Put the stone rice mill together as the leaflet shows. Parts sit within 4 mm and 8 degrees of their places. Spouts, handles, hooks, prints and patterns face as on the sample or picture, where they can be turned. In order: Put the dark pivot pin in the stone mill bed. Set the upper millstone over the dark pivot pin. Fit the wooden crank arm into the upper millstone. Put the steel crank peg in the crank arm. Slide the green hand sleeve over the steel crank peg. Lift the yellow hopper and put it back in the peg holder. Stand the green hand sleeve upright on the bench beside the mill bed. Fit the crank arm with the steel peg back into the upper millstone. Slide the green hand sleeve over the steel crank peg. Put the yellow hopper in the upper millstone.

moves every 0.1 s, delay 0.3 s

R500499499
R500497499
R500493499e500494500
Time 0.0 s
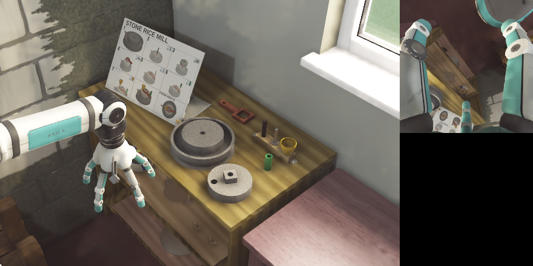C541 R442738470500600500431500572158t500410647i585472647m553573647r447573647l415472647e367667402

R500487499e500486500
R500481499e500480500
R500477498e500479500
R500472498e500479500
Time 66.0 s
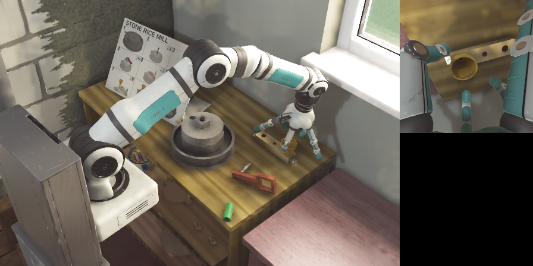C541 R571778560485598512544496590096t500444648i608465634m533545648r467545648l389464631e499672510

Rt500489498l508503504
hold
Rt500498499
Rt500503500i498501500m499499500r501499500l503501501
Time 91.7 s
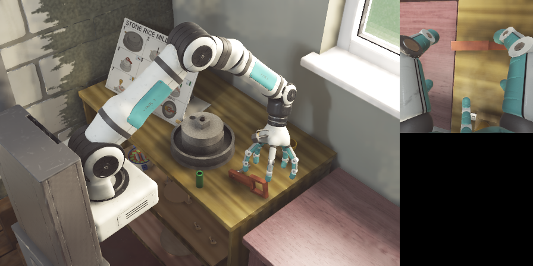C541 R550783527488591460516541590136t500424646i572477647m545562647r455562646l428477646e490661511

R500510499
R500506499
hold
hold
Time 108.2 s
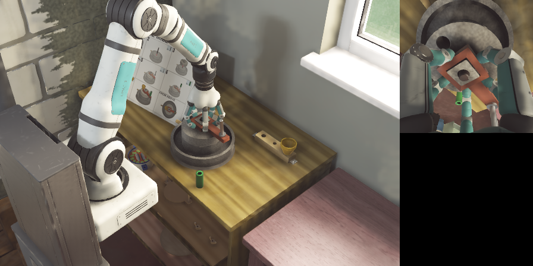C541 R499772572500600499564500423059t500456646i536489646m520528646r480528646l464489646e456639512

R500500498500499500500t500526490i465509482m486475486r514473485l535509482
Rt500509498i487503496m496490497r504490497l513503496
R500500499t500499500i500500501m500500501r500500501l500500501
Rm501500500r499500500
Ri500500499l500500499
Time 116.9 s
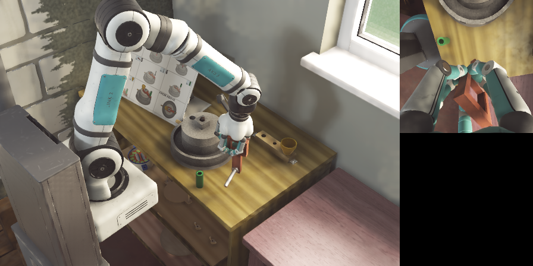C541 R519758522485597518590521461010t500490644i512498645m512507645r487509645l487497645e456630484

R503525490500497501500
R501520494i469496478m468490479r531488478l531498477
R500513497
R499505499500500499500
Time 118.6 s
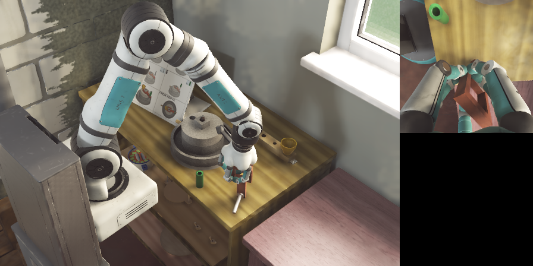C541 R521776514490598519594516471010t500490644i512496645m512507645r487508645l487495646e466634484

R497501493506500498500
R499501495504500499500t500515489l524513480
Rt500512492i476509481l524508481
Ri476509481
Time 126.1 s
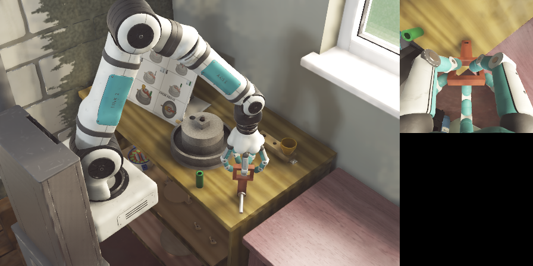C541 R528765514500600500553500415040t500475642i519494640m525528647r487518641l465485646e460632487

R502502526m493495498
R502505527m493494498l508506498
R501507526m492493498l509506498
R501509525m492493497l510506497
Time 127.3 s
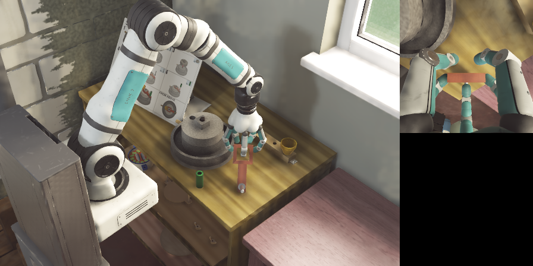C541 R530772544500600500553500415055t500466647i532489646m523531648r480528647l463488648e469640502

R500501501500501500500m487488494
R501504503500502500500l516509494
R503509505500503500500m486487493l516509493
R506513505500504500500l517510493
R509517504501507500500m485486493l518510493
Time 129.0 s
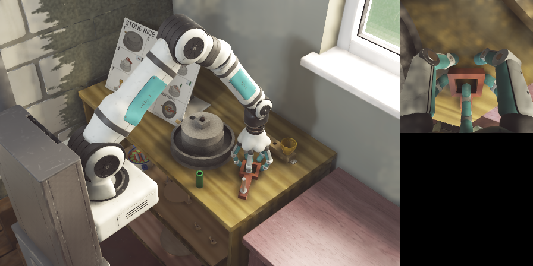C541 R539797548500600500534500406054t500466647i532489646m523531647r481526646l464488647e485656512

Rm479480489r497503502l525513489
Rm479480488r497504502l525513488
R500500500t500496500i504499501m481482489r495507502l523513489
R501499504t500493500i507498500m483484489r492511501l519512489
R502498506t500490500i510497500m485487490r489515501l515510490
R502496506t500492500i509497500m488489491r487517501l514508491
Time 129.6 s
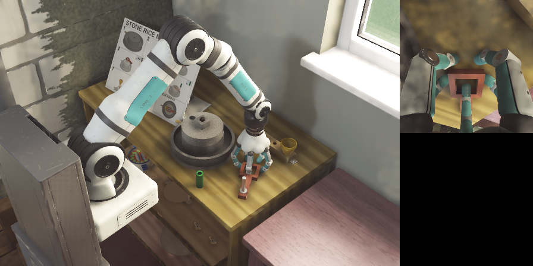C541 R539798548500600500534500406054t500466647i532489646m522531648r481526646l464488647e485656512

R501491504t500495500m490488492r488518501l514506492
R500484501m491489493r489516501l514505494
R499475498500498500500i501500500m492489494l513504495
R499466496500495500500m493489495r492511501l512504496
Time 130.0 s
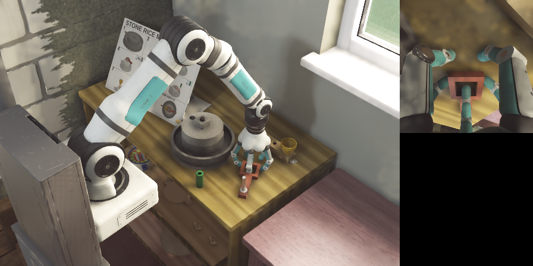C541 R540797551500600500534500406068t500455647i542486647m520534645r475534646l461491645e485656513

R498461491500489500500m494490496r494508500l511503496
R495463483500481500500m495491497r497505500l510503497
R493470476500476500500m495493498r503496500l509503498
R491478469500475500500m496494499r506491500l507503499
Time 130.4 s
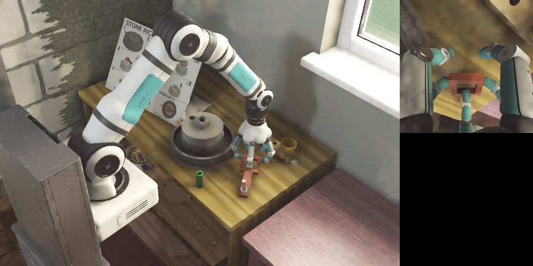C541 R540785550500600500539500408077t500454647i544486647m521533644r468544647l461489644e479649508

R490485465500475501500m496495499r506491500l505503499
R490489462500474501500m497497500r504494500l504504500
R489493462500474500500m497498500l503503500
R489497462499475500500m498499500l502503500
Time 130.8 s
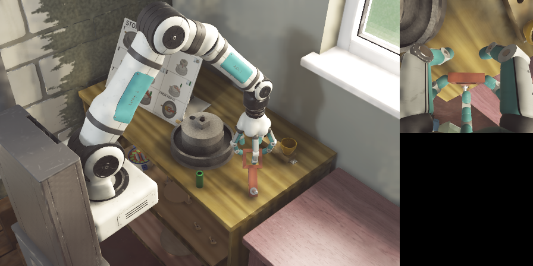C541 R537774541501600500565500424076t500454647i544486647m523532644r469543647l463487645e473642501

R490501466499478500500m498500501l501502500
R493505474500483500500m499501501l499502500
R496505483500489500500m499501500l499501500
R497502492499495500500m501502500l497499500
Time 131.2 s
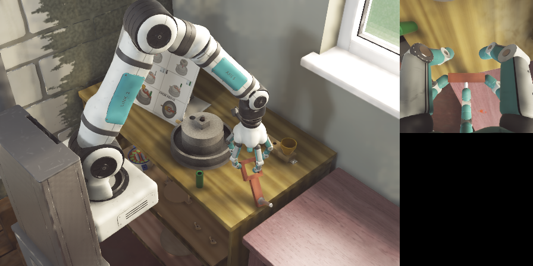C541 R532771522500600500591500458072t500454647i544486647m524532645r473538647l462488646e466635491

Rm503504501l495497501
R499499500500500500500m504504501
Rl497498501
hold
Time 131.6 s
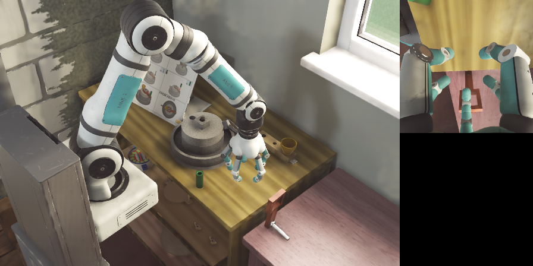C541 R530772517500600500596500472073t500454647i544486647m524534646r473538647l460489646e466635490

R500500499l499499500
hold
Rt500498500i503499501m501501500r499501500l497499501
Rt500488503i519494503m507509503r494509503l481494503
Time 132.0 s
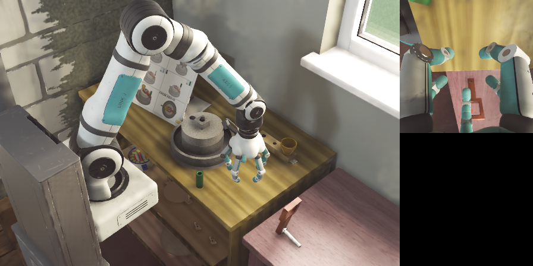C541 R530772517500600500596500472076t500454647i544486647m527537647r473538647l457487647e466635490

Rt500476503i543486498m515521503r485520503l457486498
Rt500464500i556482488m522530500r478530500l444482488
Rt500469498i548484481m518524498l451484481
Rt500481497i529491484m512517496r488517496
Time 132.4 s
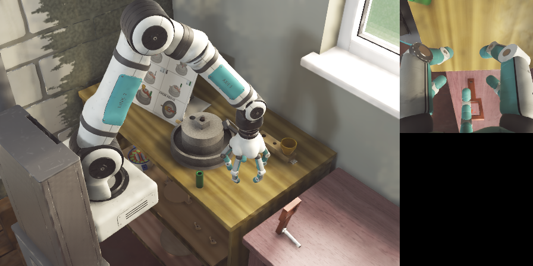C541 R530773517500600500596500471089t500447649i554482649m531542649r469542649l446483649e466635490

Rt500491498i514496490l487495490
Ri506498495l494498495
hold
Ri501499499
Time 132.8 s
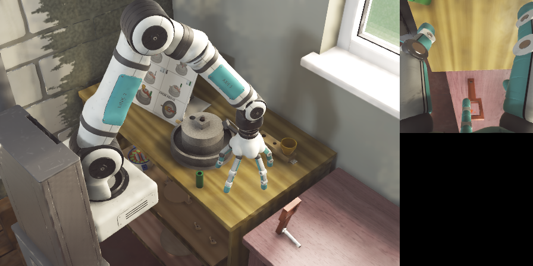C541 R530773517500600500596500471155t500413648i606465635m550569648r450569648l393465634e466635490

hold
Rt500501500
hold
hold
hold
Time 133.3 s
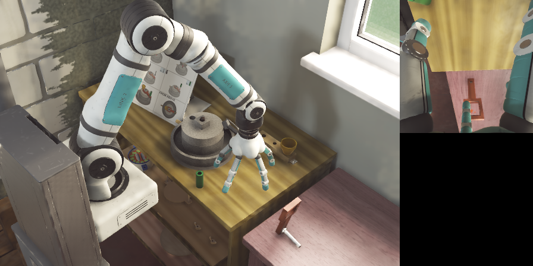C541 R530773517500600500596500471158t500410647i613463629m553573646r447573646l388464630e466635490

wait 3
R504495494500495500500t500503500m498497500r502497500
R510492488500489500500t500506500m496494500r504494500
R516489483500483500500t500509500m494492500r506492500
R520487479500479500500t500510500m494492500r506492500
R522487476500477500500t500509500m494492500r506492500
R524489475500476500500t500507500m494491500r506492500
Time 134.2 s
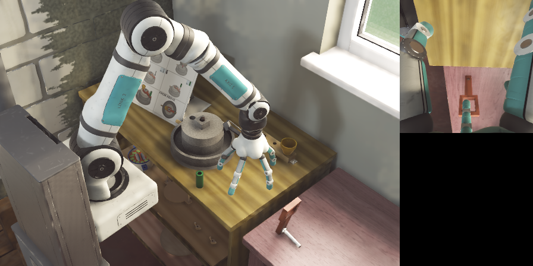C541 R534770513500600500599500487149t500417647i613463629m548567647r451567647l388464630e467635488

R525493474500476500500t500505500m494491500r506491500
R525497474500476499500t500506500m493491500r507491500
R525499474500476499500t500506500m493491500r507491500
R525500474499476500500t500507499m497496500r503496500
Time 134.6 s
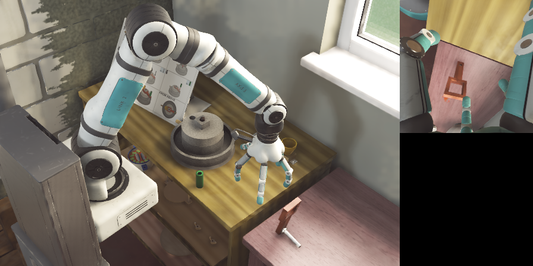C541 R544765502499600501597500522126t500427647i613463629m541556647r459557647l388464630e470636484

R524501475499477500500t500508500m497496500r503496500
R523502476500478499500t500508500
R518502480500482499500t500499500m498497500
R513501486500487500500t500503500i498501502m496494500r504494500l501500501
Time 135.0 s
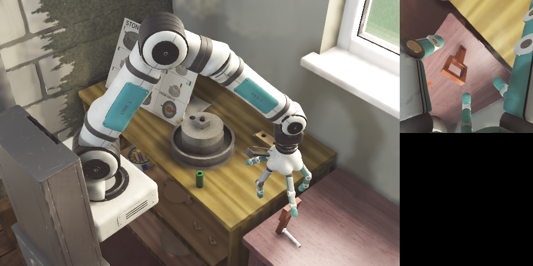C541 R554766492499600500585500552109t500434647i613463629m536549647r464550647l388464630e475638481

R506500493500493500500t500499500i500500499m500499500r500499500l499500499
Rt500504500i500500499m501501500
Rt500503500
Rl498499498
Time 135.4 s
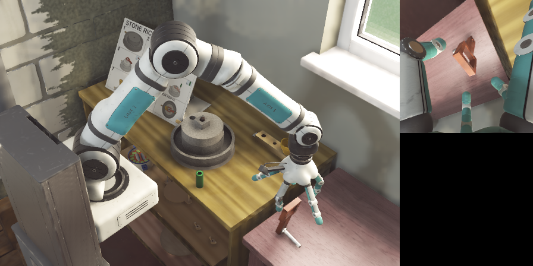C541 R562767484499600501570500571099t500438647i612464630m533545647r467545647l388464630e481642478

Ri500500501
hold
R498502500500498499500t500503500i500500501m498497500r502497500l500500499
R497508501500494499500t500505500m497496500r503496500
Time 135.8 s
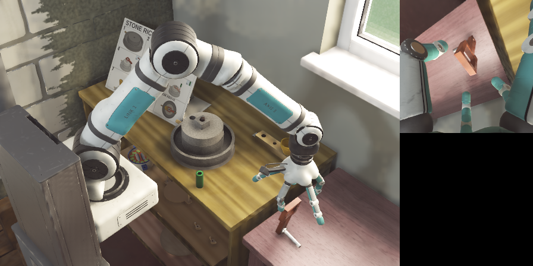C541 R562767484500600501570500571100t500441647i612463629m534547647r466546647l388464630e481642478

R496513503500490500500t500505500r503496500
R496516504500488500500t500502500m499499500r501499500l499500500
R495516504500488500500t500507499i500501500m496495499r504495499l500500501
R495514503500489500500t500502500i501500499m499499500r501499500l500500501
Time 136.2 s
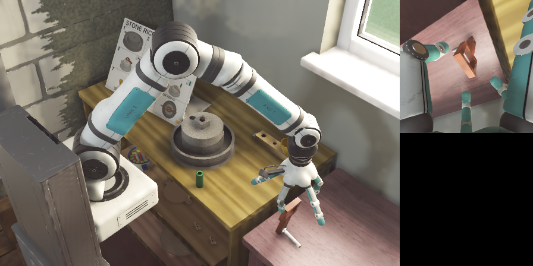C541 R561770485500600500564500577092t500446647i612464630m532544647r468543647l388464629e482643479

R496510502500492500500t500507499i500500499m496495499r504495499l503501503
Rt500498500i504498496m501501500r499501500l501500500
Ri504499496l499500499
Ri504499496l497499497
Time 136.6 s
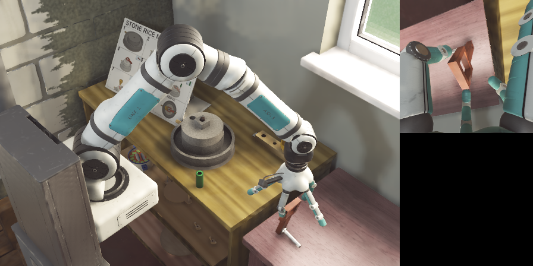C541 R560777487500600500550500586084t500450647i610465632m530541646r470541646l388464630e485645480

Rl497499497
Rt500504500i502499498m498497500r502497500
Rt500508500m496494500r505494500
Rt500511500m494492500r506492500
Rt500511500m493491500r507491500
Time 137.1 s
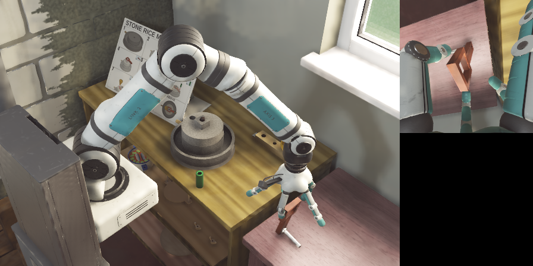C541 R560777487500600500550500587087t500448646i610465632m530542646r470541646l389464631e485645480

Rt500510500m493491500r506491500
Rt500504499i501500499m498498500r502498500l498499498
Rt500507497i499500501m497496498r504495498l501500500
Rt500512495i495501504m496494497r506490496l504501503
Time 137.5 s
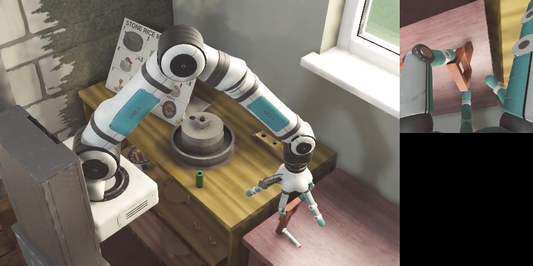C541 R560777487500600500550500587065t500460647i611464631m524533646r476533646l390464632e485645480

Ri493502506l506502505
Rt500512496i493502506m496494498r507487496l505502504
R499499499i494502505r507486496l503501502
Rt500511497
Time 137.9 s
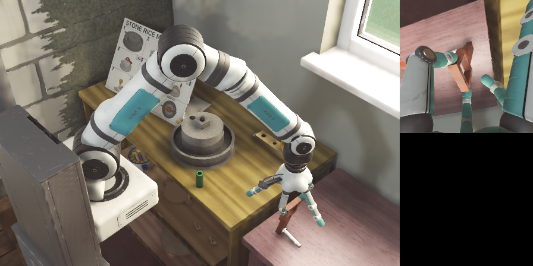C541 R560777487500600500550500587058t500463646i608465633m519527644r477534647l395466636e485645480

Ri497501502
R499498500
R499495500r506484495l497499498
R499491500i498501502l497499498
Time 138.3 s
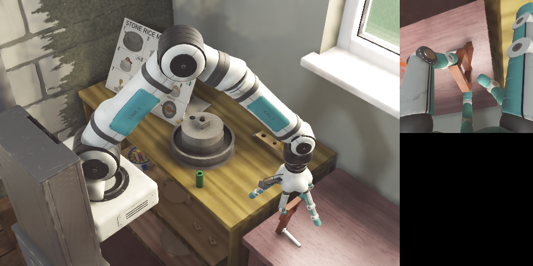C541 R560777487500600500550500587054t500464646i602467639m517523643r478535647l402468642e485645480

R499488499i497501502
R499484499
R499478500i501500500
R500474500
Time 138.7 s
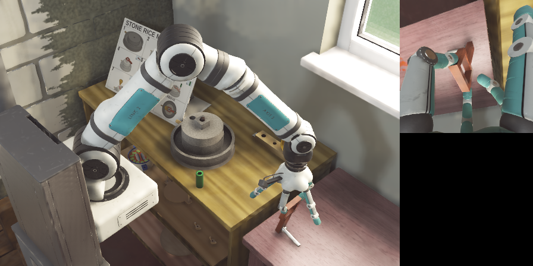C541 R560774487500600500550500587054t500464646i600467640m516523643r477534647l402468641e483644479

R499473500
R499476499i501500499
R499482499i498501501
R499489500
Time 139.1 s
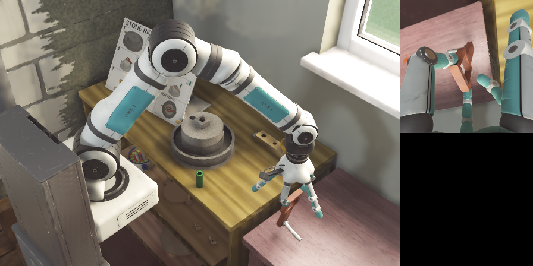C541 R560767487500600500550500587054t500464646i597468642m516523643r477534647l402468641e480641479

R499495500i496501502
hold
Ri496501502r506484495
hold
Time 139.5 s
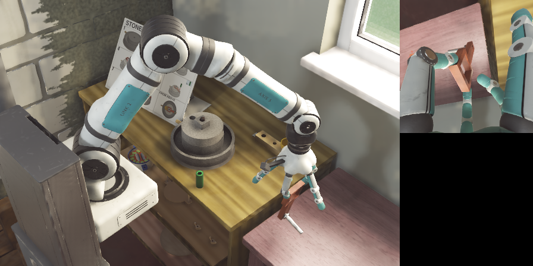C541 R560759487500600500550500587054t500464646i597469642m516523643r477534647l402468641e476639479

Ri496501502
hold
hold
hold
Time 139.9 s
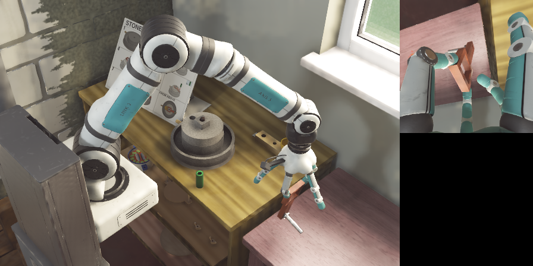C541 R560759487500600500550500587054t500464646i593470644m516523643r477534647l402468641e476639479

hold
hold
hold
R495499503498504500500
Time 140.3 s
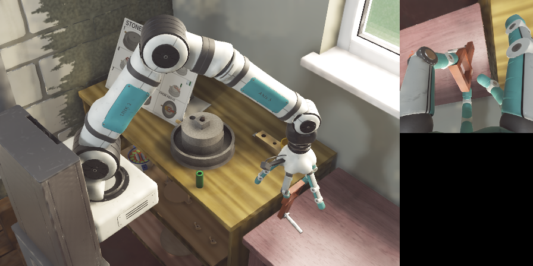C541 R560759487500600500550500587054t500464646i591470645m516523643r477534647l402468641e476639479

R490498506497509501500
R487498508496513502500
R486498509495515502500
R485499510495516502500
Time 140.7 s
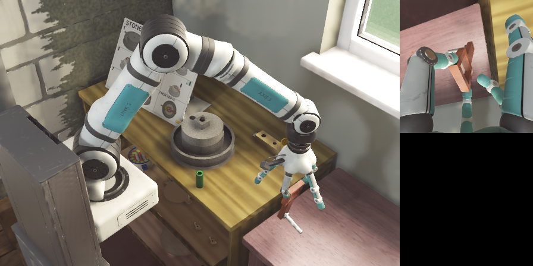C541 R559759488499600499554502584054t500464646i591470645m516523643r477534647l402468641e475638480

R484499510495516501500
R484499510495516501500
R485498510495516501500
R485498510495516501500
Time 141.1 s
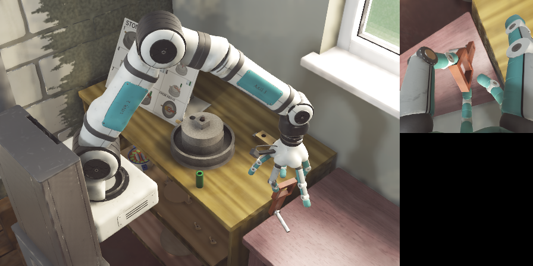C541 R553759492495600492572509569054t500464646i591470645m516523643r477534647l402468641e473637483

R485498510494516501500
R485499510494515501500
R485500510494515500500
R485500511494516500500
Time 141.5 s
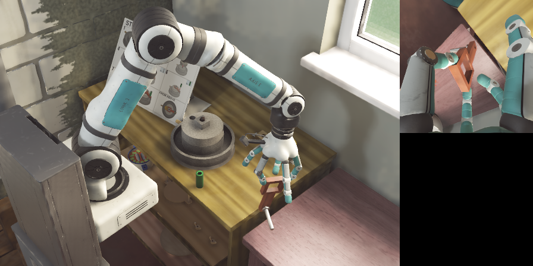C541 R546758496491599486586515549054t500464646i591470645m516523643r477534647l402468641e471637485

R486500511494516499500
R487501511493515499500
R486502512493515499500
R487503512493515499500
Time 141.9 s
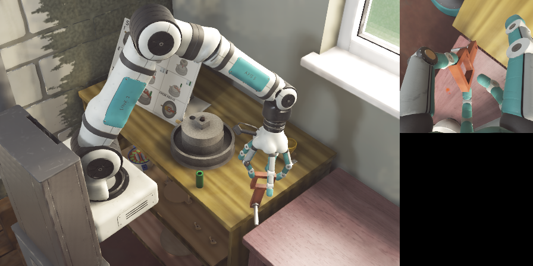C541 R540759501487597479595518525054t500464646i591470645m516523643r477534647l402468641e470637489

R488504512493515499500
R489504513493515498500
R489505513493515498500
R489506514494513498500
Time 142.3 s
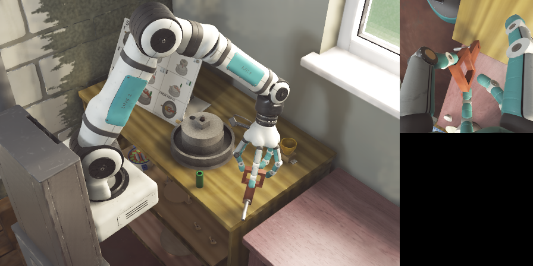C541 R534760506483594472598518501054t500464646i591470645m516523643r477534647l402468641e471638493

R488508515495511498500
R490506512497507499500t500510497i499501500r506483494
R493504508
R496502504
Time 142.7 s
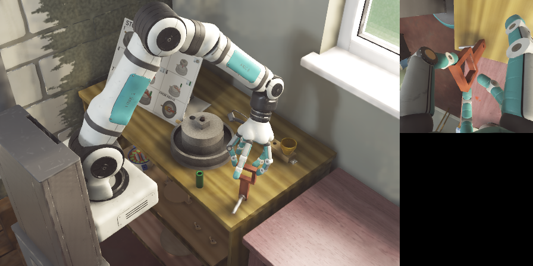C541 R529763513480592466597514479054t500464646i591470645m516523643r477534647l402468641e473640498

R498500501500500500500
hold
hold
hold
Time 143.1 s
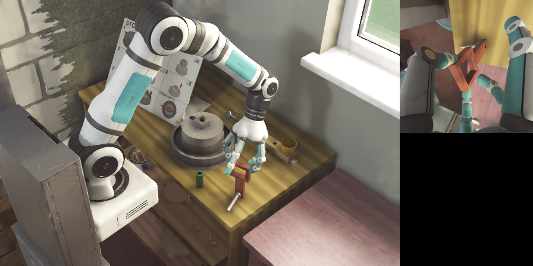C541 R527765516479591466596513474054t500463647i589471645m516523643r477533646l402468641e473641499

hold
hold
R500499500
R502500504
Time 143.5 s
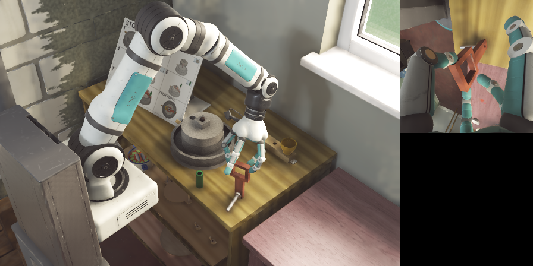C541 R527765516479591465596513474054t500463647i589471645m516523643r477533646l402468641e473641499

R505501508
R508501512501500499500
R509501515502500499500
R511502519502500498500
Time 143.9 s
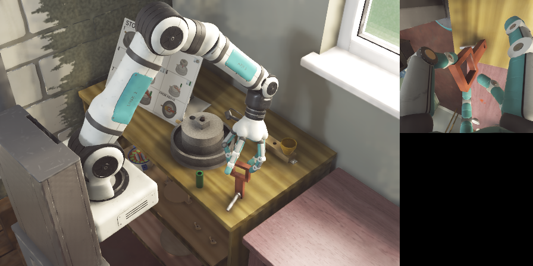C541 R528765517479591465596513474054t500463647i589471645m516523643r477533646l402468641e474642500

R514504522503500498500
R515507525504500498500
R515510525504500498500r507485495
R513514522504500497500
